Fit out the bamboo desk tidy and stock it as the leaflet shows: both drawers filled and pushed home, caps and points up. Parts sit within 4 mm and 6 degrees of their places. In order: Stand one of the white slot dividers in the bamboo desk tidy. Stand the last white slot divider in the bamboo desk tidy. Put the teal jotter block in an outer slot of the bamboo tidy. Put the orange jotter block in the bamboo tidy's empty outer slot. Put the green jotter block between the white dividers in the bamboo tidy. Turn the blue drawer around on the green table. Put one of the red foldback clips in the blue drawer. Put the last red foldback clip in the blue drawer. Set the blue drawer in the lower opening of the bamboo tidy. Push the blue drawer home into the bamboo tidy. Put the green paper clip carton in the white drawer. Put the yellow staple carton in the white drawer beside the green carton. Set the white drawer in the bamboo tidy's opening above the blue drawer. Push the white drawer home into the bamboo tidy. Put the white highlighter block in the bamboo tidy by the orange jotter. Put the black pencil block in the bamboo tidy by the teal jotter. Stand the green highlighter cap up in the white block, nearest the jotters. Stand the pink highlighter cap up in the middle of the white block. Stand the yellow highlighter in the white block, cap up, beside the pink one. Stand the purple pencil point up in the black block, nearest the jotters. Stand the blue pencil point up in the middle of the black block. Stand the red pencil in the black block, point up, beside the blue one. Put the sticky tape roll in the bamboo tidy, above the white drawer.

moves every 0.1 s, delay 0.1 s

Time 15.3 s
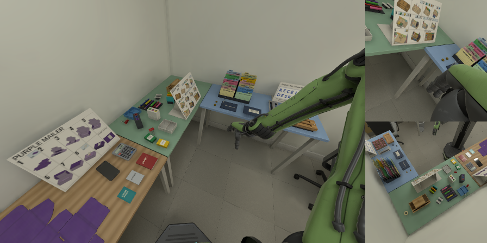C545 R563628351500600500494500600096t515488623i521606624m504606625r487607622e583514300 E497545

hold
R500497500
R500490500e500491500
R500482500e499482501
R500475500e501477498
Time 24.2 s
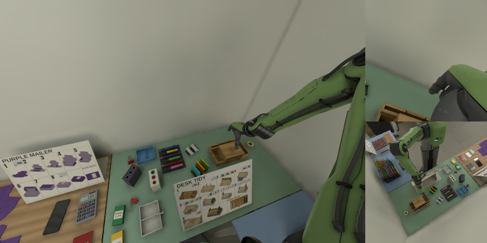C545 R563628351500600500494500600072t515488623i516605624m506543574r490540566e583514299 E497545

B500501511
B499501520
B499501529
R498500501 B500501537
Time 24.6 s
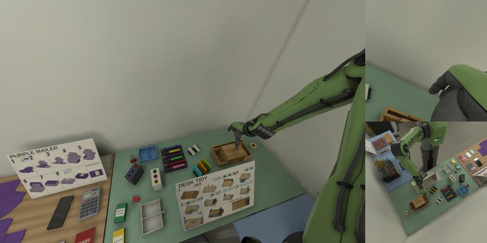C545 R563628351500600500494500600072t515488623i516605624m506543574r490540566e584514299 E497545

B500501545
B500501551
R499500500 B500501558
B499501563
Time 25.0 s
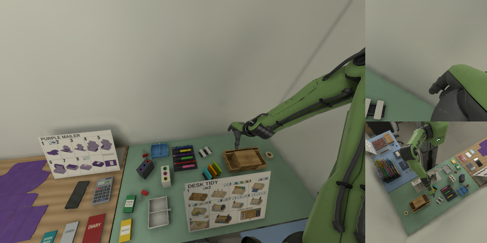C545 R563628351500600500494500600072t515488623i516605624m506543574r490540566e583514300 E497545

B499501569
B499501574
B499501577
R499500501 B499501578
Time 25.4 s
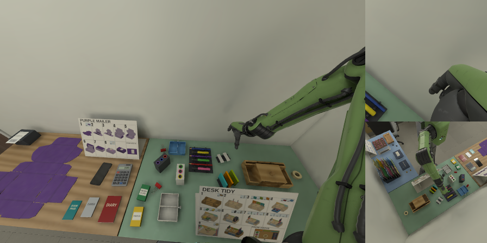C545 R563628351500600500494500600072t515488623i516605624m506543574r490540566e585514297 E497545

B499501580
B499501581
R499499499 B499502580
B499502579
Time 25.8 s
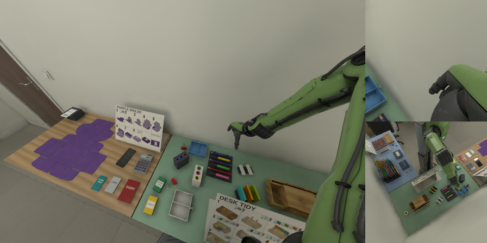C545 R563628351500600500494500600072t515488623i516605624m506543574r490540566e585514297 E497545

B499502576
B499502571
B499502566
B499502561
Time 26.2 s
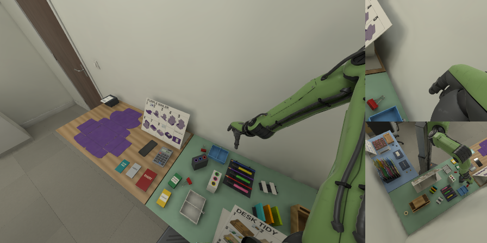C545 R563628351500600500494500600072t515488623i516605624m506543574r490540566e584514298 E497545

B500502555
R501500499 B500502547
R501500500 B499502538
B499502531
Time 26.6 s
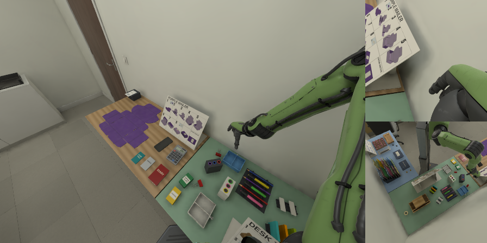C545 R563628351500600500494500600072t515488623i516605624m506543574r490540566e584514299 E497545

R501499498 B499502524
B500502514
R501500499
hold
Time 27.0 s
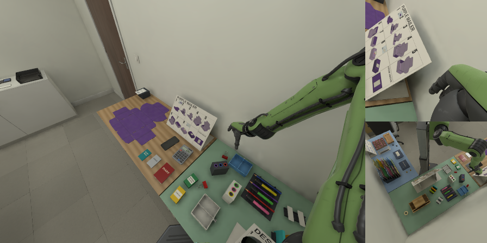C545 R563628351500600500494500600072t515488623i516605624m506543574r490540566e583514300 E497545

hold
hold
hold
hold
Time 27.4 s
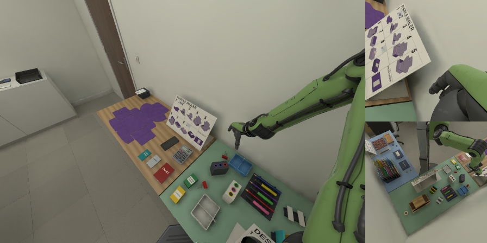C545 R563628351500600500494500600072t515488623i516605624m506543574r490540566e583514300 E497545

hold
hold
R501500499500501501500t500501500i500499500 B500500500
R508498497501506505500t500509501i499491501
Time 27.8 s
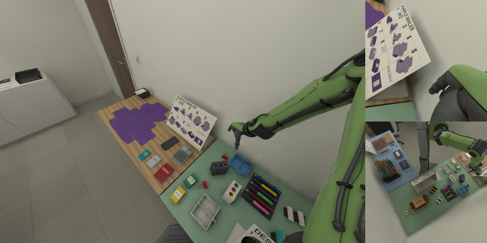C545 R563628351500600500494500600072t515488623i516605624m506543574r490540566e583514300 E497545

R517497493502511511500t500512501i500489501
R526498486503518517500t500515501i500484501
R532503481504523522500t500513500i500486500
R535511478504526524500t500513500i500487500
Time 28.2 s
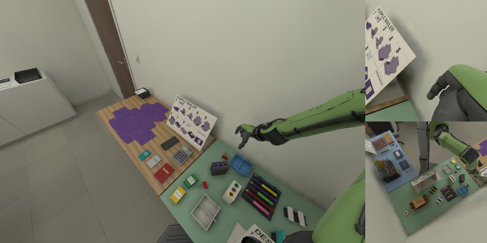C545 R571627347481598506516497599050t515502624i515590625m506543574r490540566e597519289 E497545

R536519478504528523500t500514500i500487500
R538526477504529520500t500513500i500488500
R540532476504529517500t500503500i500496500
R542535476503528513500t501513498i501487498m500500498r500500498
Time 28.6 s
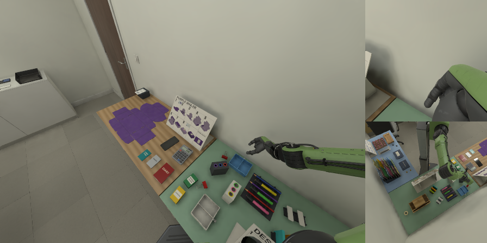C545 R585635339457588523551502586029t515516624i515576625m506543574r490540566e619541262 E497545

R543536476502527510500t500502500i500498500m500501500r500499500
R543535476501526507500t500502500r500500501
R541534476500525504500t500506499i500494499m500501500r500500501
R540533475499523502500t499500500i499501500m500500501
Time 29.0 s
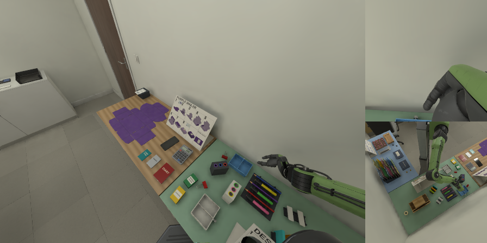C545 R606652328459579546583511555021t515521624i516571625m506544574r490540566e622564239 E497545

R540532473498522500500
R539531472498522499500
R538530470497521499500t500498501
R537530468496520498500
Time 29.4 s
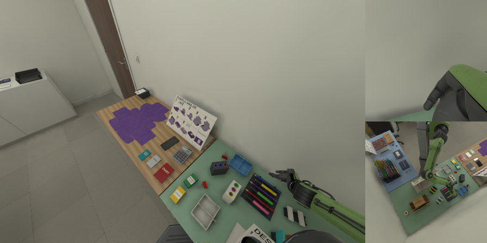C545 R624666316476580555596513524020t515522624i515571625m506544575r490540566e618579227 E497545

R536529466495519497500
R533528463495519497500
R531527461495519497500
R528527459494518497500
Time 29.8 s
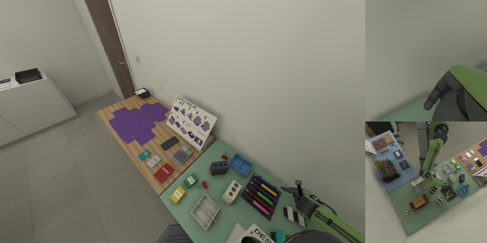C545 R641679301495584554599510494021t515521625i515572625m506544575r490540566e612589220 E497545

R526526457493518497500
R522525455493518497500
R518524455493517497500
R513518464494513498500
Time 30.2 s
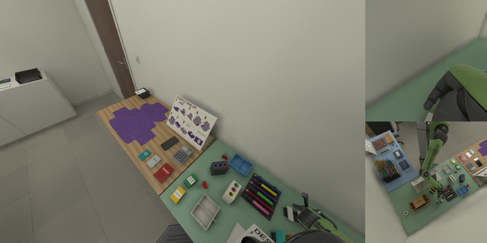C545 R651689283510588546595505470021t515522625i515572625m506544575r490540566e607597217 E497545

R507511476495508498500
R503505488497504499500
hold
R500500500
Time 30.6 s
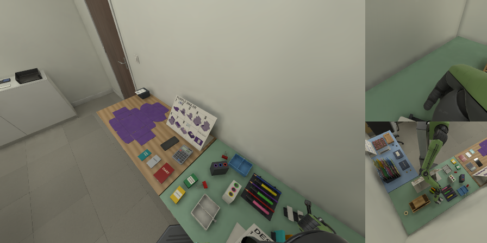C545 R656695271518591538590500457021t515522625i515572625m506544575r490540566e603601216 E497545

hold
E498500
E482500
E453501
E419502
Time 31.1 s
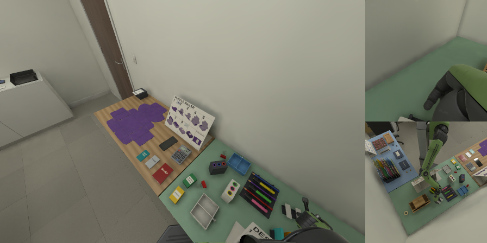C545 R654695278516591539592500461021t515522625i515572625m506544575r490540566e604601220 E495545

E392502
E378502
E381502
E400502
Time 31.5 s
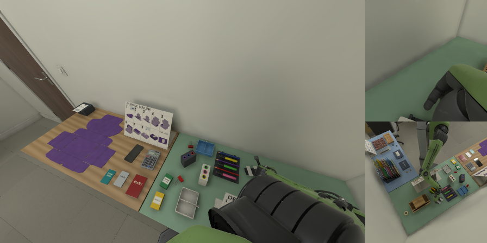C545 R616695342498591542600500505021t515522625i515572625m506544575r490540566e597601268 E468545

E433502
hold
hold
hold
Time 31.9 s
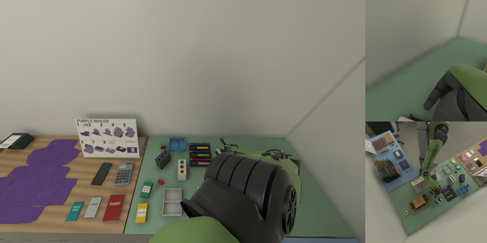C546 R580695372486591540594500533021t515522625i515572625m506544575r490540566e582600295 E452546

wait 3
R499500500
hold
R499500499
hold
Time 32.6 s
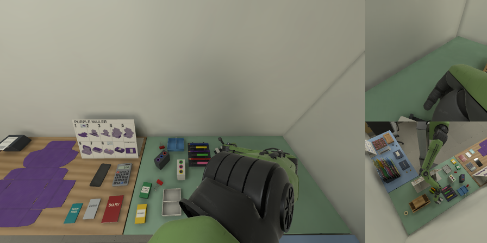C546 R577695373485591539594500535021t515522625i515572625m506544575r490540566e581600297 E451546

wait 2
R500502500
R500509500e500509500
R499516500e501517500
R499520500e501520500
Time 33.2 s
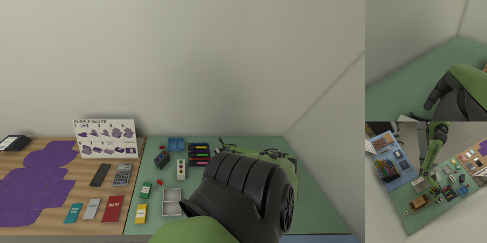C546 R578695373485591539594500534021t515522625i515572625m506544575r490540566e581601297 E451546

R500518500e501518500
R500512500e501512500
hold
Rt499499500
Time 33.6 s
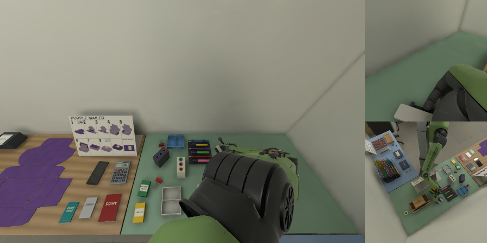C546 R577694373485591540594500535021t516522625i515572625m506544575r490540566e581600297 E451546

hold
Rt498499500i500501501
hold
Rt498505500i500496501
Rt499505500i500495500
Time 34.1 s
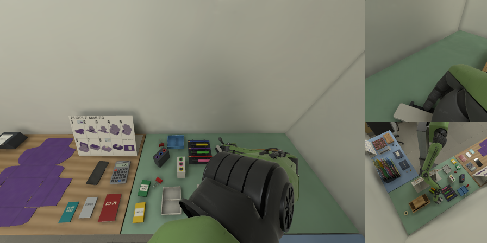C546 R577694373486591540594500535021t516522625i515571626m506544575r490540566e581600297 E451546

Rt499505500i500494500
Rt499505500i500492500
Rt499505500
Rt499505500i500492500
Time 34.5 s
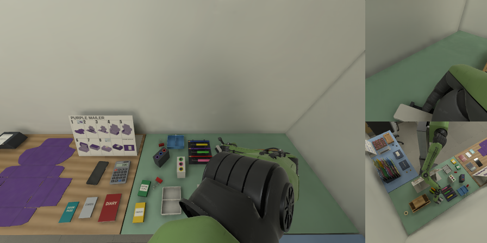C546 R577694373486591540594500535014t516526625i515567626m506544575r490540566e581600297 E451546

Rt500502499i501494498
Rt500506498i501490497m500500498r500500499
Rt501510497i502488496m500500497r500500497
Ri501490497
Rt500509498m500500497r500500497
